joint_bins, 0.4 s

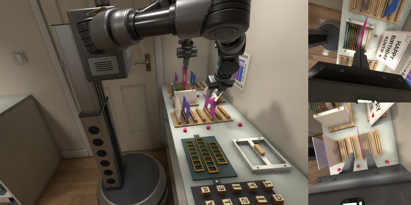R joints 98 30 -120 97 -37 15 -111, 541 -123 164, -2 47 -88, 100 3 0, 32. L joints 116 6 -119 112 -68 17 101, 452 119 246, -1 19 -98, 100 0 -1, 0. Torso joints 803. Base. Camera 235 -813 515, 0 88 -47, 100 -5 -8

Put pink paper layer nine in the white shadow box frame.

127 128 128 128 128 128 127 74 127 128 128 128 128 127 129 0 128 128 128 128
